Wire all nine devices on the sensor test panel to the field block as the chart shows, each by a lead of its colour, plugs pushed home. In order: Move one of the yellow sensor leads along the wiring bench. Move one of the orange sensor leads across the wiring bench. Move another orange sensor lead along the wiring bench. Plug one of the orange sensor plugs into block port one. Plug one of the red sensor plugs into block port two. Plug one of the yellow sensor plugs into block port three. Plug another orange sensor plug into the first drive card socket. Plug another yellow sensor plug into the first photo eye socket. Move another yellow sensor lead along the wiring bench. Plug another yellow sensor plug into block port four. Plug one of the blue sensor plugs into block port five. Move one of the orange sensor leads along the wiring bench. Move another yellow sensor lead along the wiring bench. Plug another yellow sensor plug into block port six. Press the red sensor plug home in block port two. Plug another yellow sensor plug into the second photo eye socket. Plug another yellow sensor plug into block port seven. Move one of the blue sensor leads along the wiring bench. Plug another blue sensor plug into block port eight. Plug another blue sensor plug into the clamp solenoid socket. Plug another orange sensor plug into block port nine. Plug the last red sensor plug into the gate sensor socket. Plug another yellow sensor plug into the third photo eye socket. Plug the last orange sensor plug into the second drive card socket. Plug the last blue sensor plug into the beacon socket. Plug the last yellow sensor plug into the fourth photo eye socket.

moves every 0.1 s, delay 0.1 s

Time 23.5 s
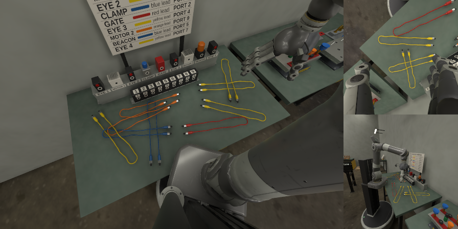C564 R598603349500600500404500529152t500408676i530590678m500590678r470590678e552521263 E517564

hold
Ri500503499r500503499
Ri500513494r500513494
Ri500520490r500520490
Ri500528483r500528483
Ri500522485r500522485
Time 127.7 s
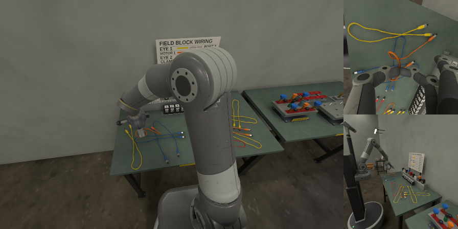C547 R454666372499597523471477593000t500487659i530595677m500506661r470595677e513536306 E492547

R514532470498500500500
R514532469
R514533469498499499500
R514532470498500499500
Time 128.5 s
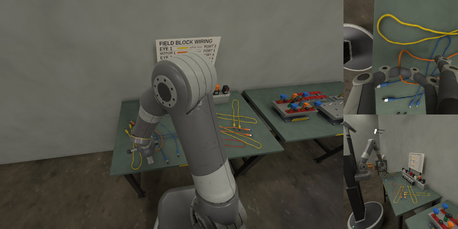C547 R467696345500598518471483594000t500487659i530594677m500506661r470595677e503540307 E492547

R508518487498500499500
R507515490
R505511493499500500500
R503507495
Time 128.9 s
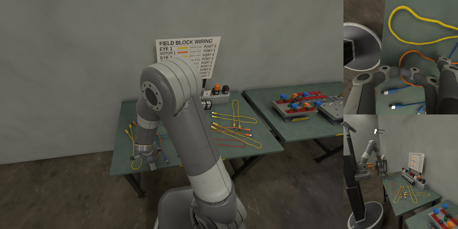C547 R469702341501599516470485594000t500487659i530594677m500506661r470595677e499542308 E492547

R502503498
hold
Ri500499500
hold
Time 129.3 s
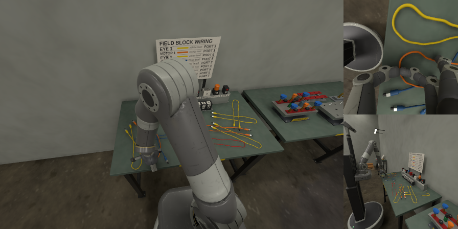C547 R470703340500599515470485594000t500487659i530595676m500506661r470595677e497543308 E492547

hold
hold
hold
hold
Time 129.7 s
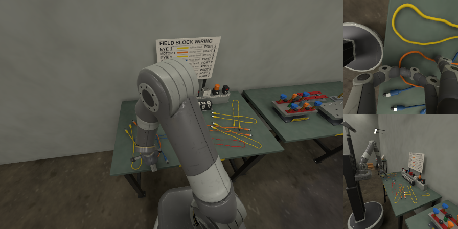C547 R470703340501599515471485594000t500487659i530595676m500506661r470595677e497543308 E492547

hold
hold
hold
hold
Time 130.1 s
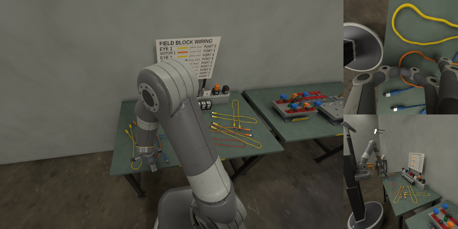C547 R470703340501599515471485594000t500487659i530595676m500506661r470595677e497543308 E492547

hold
hold
hold
hold
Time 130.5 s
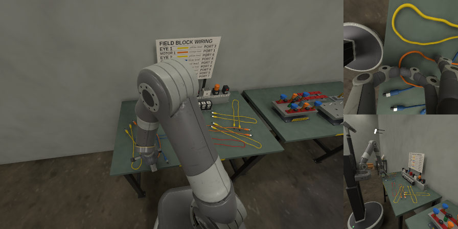C547 R470703340501599515471485594000t500487659i530595676m500506661r470595677e497543308 E492547

Rt500515490i500501500m500478484r500502499
Rt500506494i500511494m500490490r500512494
Rt500494498i500517491m500508497r500524486
Rt500488500i500522487m500516499r500522486
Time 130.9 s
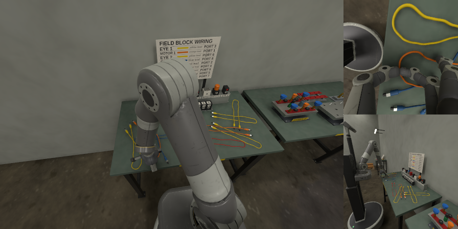C547 R470703340501599515470486594000t500487657i530604671m500508660r470606671e498543308 E492547

Rt500487500i500519487m500517500r500518486
Rt500491501i500513490m500512502
Rt500496500i500507494m500504501r500509492
Rt500499500
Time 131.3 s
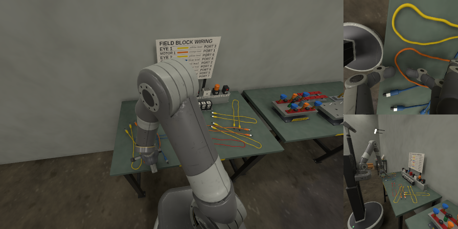C547 R470703340501599515471486594024t500475658i530623658m500523660r470620661e498543308 E492547

R500497501r500505496
R500491501500499500500r500503497e514495503
R500484506500495500500r500501499e523492504
R499477516499488500500e531491504
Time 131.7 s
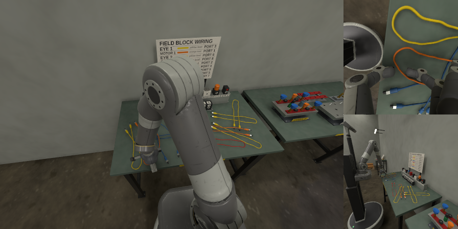C547 R470700341500599516467485593024t500475658i530625657m500523660r470625657e503541309 E492547

R498474523499482500500e535493507
R497478530499476500500
R496484537500472500500
R496489540500470500500
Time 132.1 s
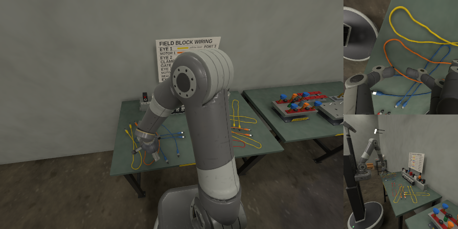C547 R468690354495599514437486576024t500475658i530625657m500523660r470625657e517539314 E492547

R496493541499468500500
R496496542500467500500
R496498543500467500500e528524534
R496499542500467500500e529528535
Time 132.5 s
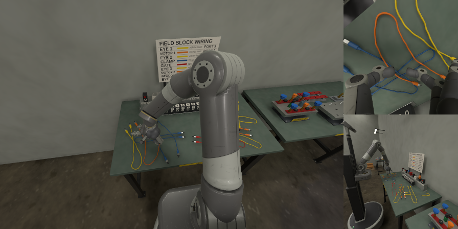C547 R467687373490599509408487536024t500475658i530625657m500523660r470625657e530547328 E492547

R497500543500467500500e525530533
R496500543501467500500e518531530
R495499542501467500500
R496498541500468500500
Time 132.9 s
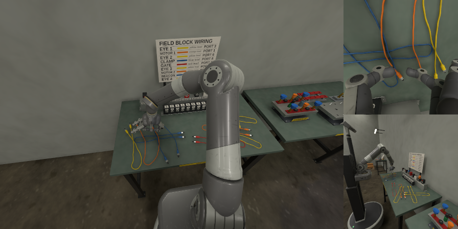C547 R465687392487599503402487485024t500475658i530625657m500523660r470625657e539562342 E492547

R497498535500472500500
R497499527501478500500
R498499516501487500500
R499499506501495500500
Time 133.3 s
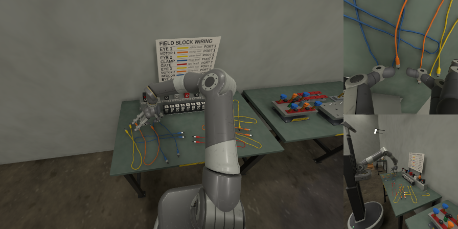C547 R464686404487599498412487454024t500475658i530625657m500523660r470625657e540571348 E492547

hold
hold
R500501500
R499507500500499500500
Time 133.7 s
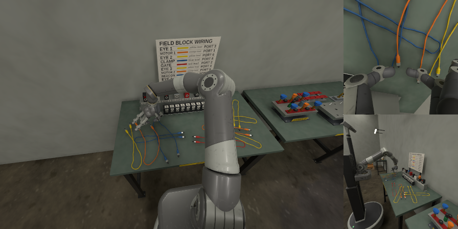C547 R464686404487599499413488453024t500475658i530625657m500523660r470625657e540571348 E492547

R498515499500497500500
R498525499500495500500
R498531499500494500500
R497528498501496500500
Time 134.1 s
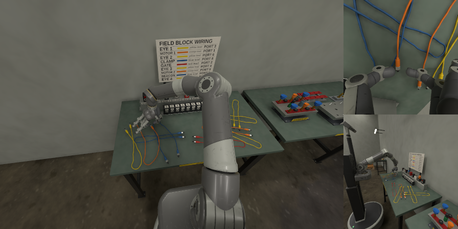C547 R463697404487599497416487447024t500475658i530625657m500523660r470625657e538577352 E492547

R496521497501497500500
R495513496
R495508496
R495505496
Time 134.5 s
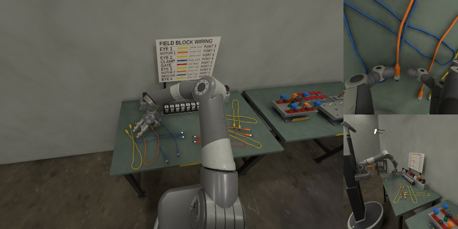C547 R461703403487599498418488444024t500475657i530625657m500523660r470625657e535581354 E492547

R496504496
Rt500500501
R498503498t500499502m500495500
Rt500499501
